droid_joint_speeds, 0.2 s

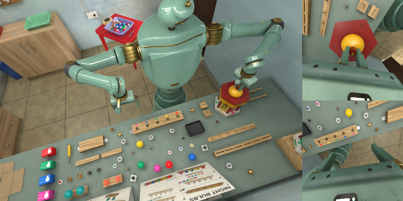R joints 132 76 -110 132 -113 117 -165, 337 -320 309, -1 0 -100, 0 -100 0, 110. L joints 112 83 -104 136 127 -109 15, 328 336 235, 0 0 -100, -96 -29 0, 21. Torso joints 335. Base. Camera 767 -185 1042, -51 0 -86, 19 98 -11

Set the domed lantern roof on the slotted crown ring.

[0.00, 0.00, 0.00, 0.00, 0.00, 0.00, 0.00, 0.00, -0.03, 0.00, -0.01, 0.00, -0.05, 0.04, -0.02, 1.00, 0.000, 0.000, 0.000, 0.00]
